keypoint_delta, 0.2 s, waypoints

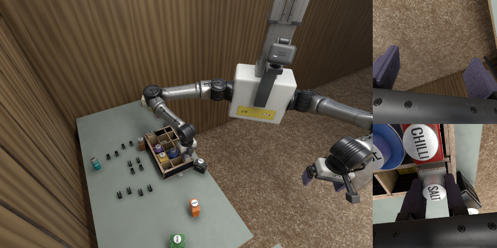R 3 863 648, -1 100 0, 88 1 47, 30. L 479 627 347, 0 100 0, -97 0 23, 94. Camera 961, 0 70 72, 100 0 0

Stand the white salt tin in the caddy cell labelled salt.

R500502500492501495507501505 L501500501499501500499501499
